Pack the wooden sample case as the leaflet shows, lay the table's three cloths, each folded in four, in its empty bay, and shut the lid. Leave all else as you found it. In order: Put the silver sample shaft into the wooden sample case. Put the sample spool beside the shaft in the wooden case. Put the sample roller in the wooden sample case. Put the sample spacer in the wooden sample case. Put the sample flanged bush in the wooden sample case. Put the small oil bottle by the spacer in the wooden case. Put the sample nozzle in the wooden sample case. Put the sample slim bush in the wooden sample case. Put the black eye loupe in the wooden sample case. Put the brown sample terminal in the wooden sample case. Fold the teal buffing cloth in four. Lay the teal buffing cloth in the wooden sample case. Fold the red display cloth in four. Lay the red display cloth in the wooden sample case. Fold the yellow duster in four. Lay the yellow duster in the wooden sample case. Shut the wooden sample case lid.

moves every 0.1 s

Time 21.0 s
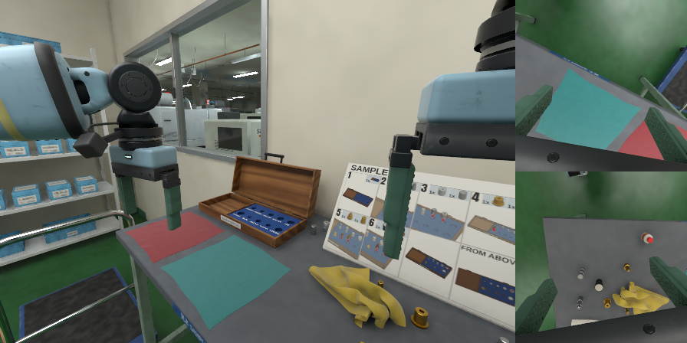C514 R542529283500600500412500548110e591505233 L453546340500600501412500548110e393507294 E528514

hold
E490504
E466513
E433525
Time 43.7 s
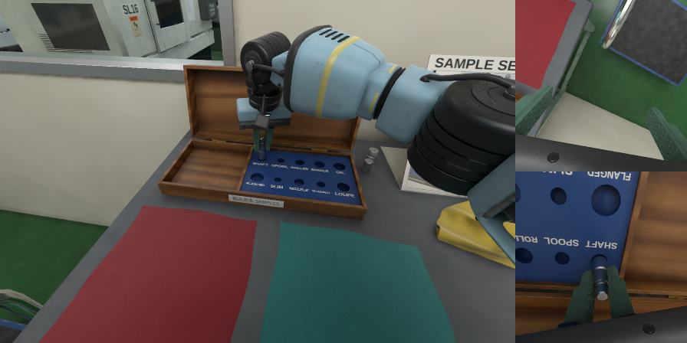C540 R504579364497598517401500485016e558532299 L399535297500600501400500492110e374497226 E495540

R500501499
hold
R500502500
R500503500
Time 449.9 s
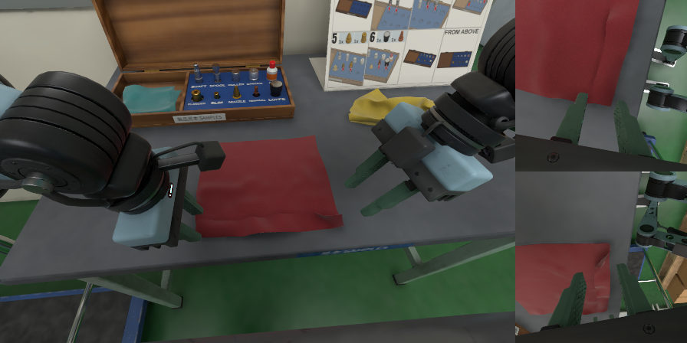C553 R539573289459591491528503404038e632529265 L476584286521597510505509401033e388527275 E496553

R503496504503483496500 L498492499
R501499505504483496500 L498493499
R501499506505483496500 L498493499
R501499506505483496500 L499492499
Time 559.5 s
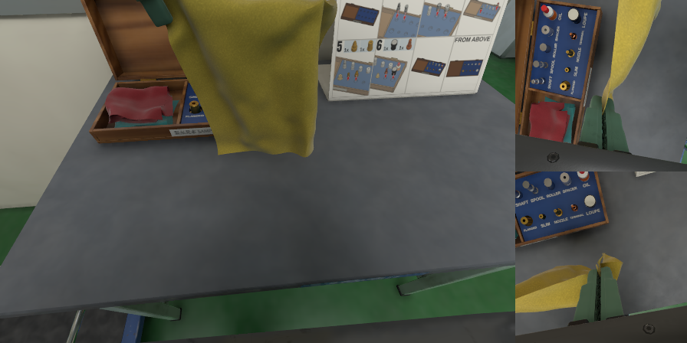C553 R518520325499598521600500506003e583498287 L474525322523595522506521402002e401503274 E496553

hold
hold
R500500500500500500519
hold
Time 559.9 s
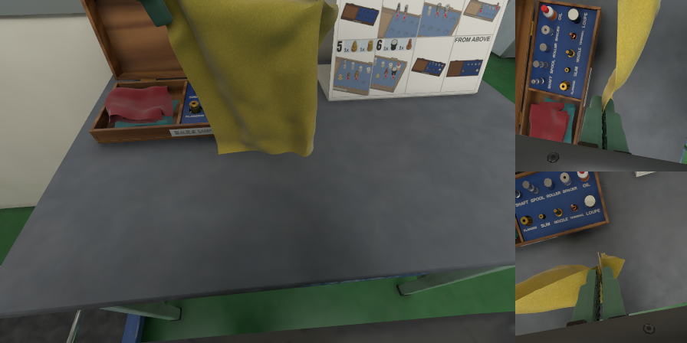C553 R518520325499598521600500506012e583498287 L474525322523595522506521402002e401503274 E496553

hold
hold
hold
hold
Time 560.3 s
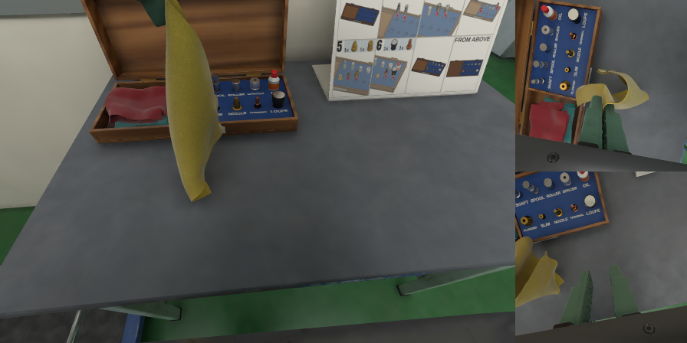C553 R518520325499598521600500506022e583498287 L474525322523595522506521402002e401503274 E496553

hold
R505497500500500500503 L500499500
R510493500500500500508
R516490501 L500497499
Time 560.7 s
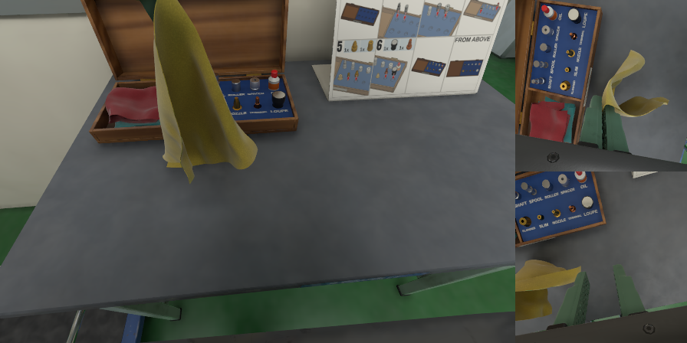C553 R521518325499598521600500506030e584498286 L474525322523595522506521402002e401503274 E496553

R519490501500499500500 L500496499
R518496501501493500500 L500495500
R514503500503487500500 L501494500
R512509500504483499500 L501494500500500501500
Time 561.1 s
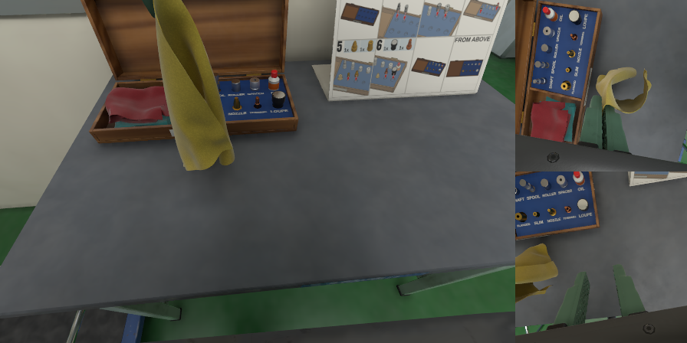C553 R528517325496597523598499519030e591499285 L474522322523595522505521402002e401502274 E496553

R511510499504482499500 L501494500500500502500
R511511499503482500500 L502495499500500502500
R511511500503482500500 L503495499500499502500
R511511500503482499500 L503495499500499503500
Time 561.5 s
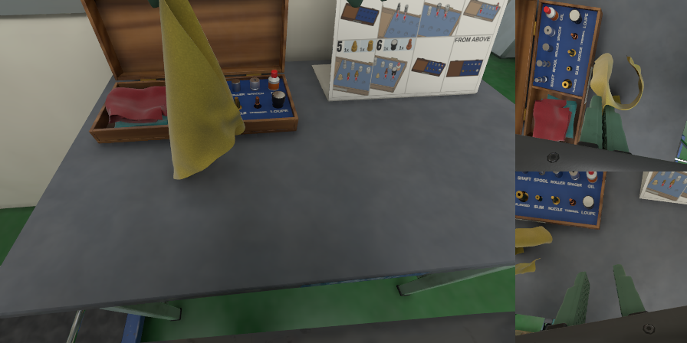C553 R533522325490596527589496545030e599504284 L475520322519596522506521402002e404500274 E496553

R510511499504483499500 L503495499
R510511499504483500500 L502496499500500502500
R510511499503482500500e519512494 L502495499500499503500
R510511499503482500500 L503495499500499503500
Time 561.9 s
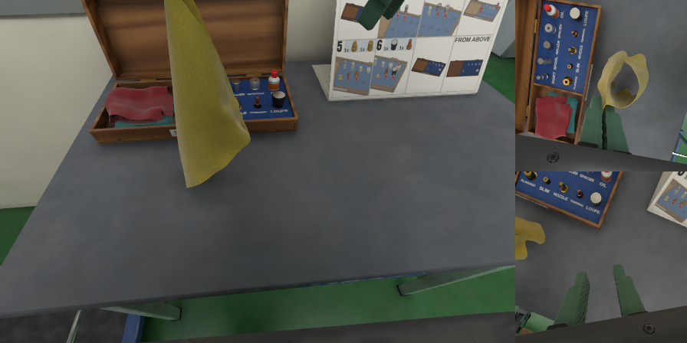C553 R537527324484594528575493566030e607510282 L476518321515596522506521402002e407498274 E496553

R509511498504482500500 L503495499500499503500
R506511499504483502500 L503496499
R502512499503485504500 L503496499500500502500
R496514499502486508500 L503495499500500503500
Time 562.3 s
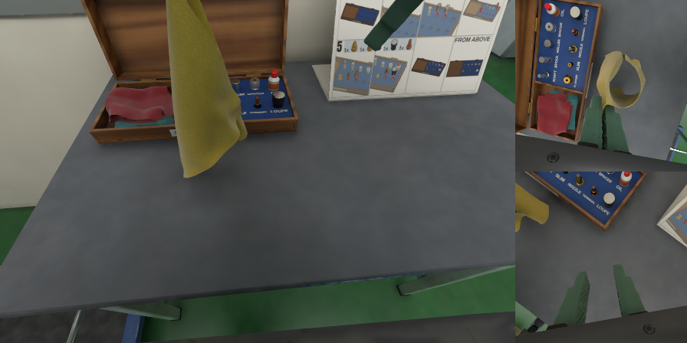C553 R538532323473592528557491582030e614517280 L477516321512597521505521402002e410496274 E496553

R491514499502486511500 L503495499500499503500
R490514500501487513500 L503495499500499503500
R489514500501487513500 L502496499
R488514499502487513500 L503496499500500502500
